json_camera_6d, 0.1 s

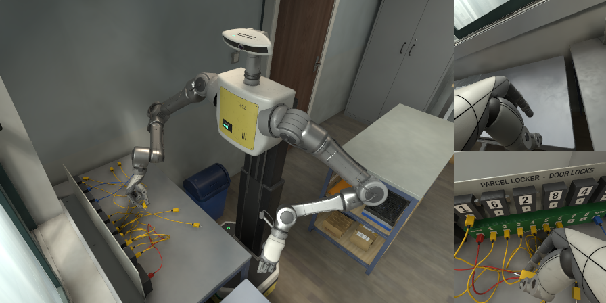R -389 246 1302, 48 85 22, -88 48 3, 4, tips 16 36 134, 18 63 136, 7 48 68, -11 47 60. L 135 452 1114, -21 74 64, 30 -57 76, 18, tips 15 -27 135, 16 -75 136, 7 -47 80, -11 -43 72. Base. Camera 1146, 4 -79 -61
{"right": {"position": [-0.389, 0.246, 1.302], "rotation": [0.077, 0.208, -0.975, -0.876, 0.481, 0.033], "gripper": 0.004, "thumb": [0.016, 0.036, 0.134], "index": [0.018, 0.063, 0.136], "middle": [0.007, 0.048, 0.068], "ring": [-0.011, 0.047, 0.060]}, "left": {"position": [0.135, 0.452, 1.114], "rotation": [-0.930, -0.352, 0.106, 0.302, -0.569, 0.765], "gripper": 0.018, "thumb": [0.015, -0.027, 0.135], "index": [0.016, -0.075, 0.136], "middle": [0.007, -0.047, 0.080], "ring": [-0.011, -0.043, 0.072]}, "base": [0.000, 0.000, 0.000]}

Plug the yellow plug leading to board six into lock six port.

{"right": {"position": [-0.392, 0.250, 1.287], "rotation": [-0.088, 0.210, -0.974, -0.894, 0.415, 0.170], "gripper": 0.000, "thumb": [0.020, 0.064, 0.123], "index": [0.022, 0.035, 0.123], "middle": [0.007, 0.048, 0.068], "ring": [-0.011, 0.046, 0.060]}, "left": {"position": [0.135, 0.452, 1.114], "rotation": [-0.930, -0.352, 0.106, 0.303, -0.569, 0.765], "gripper": 0.018, "thumb": [0.015, -0.027, 0.135], "index": [0.016, -0.074, 0.136], "middle": [0.006, -0.047, 0.081], "ring": [-0.011, -0.043, 0.072]}, "base": [0.000, 0.000, 0.000]}
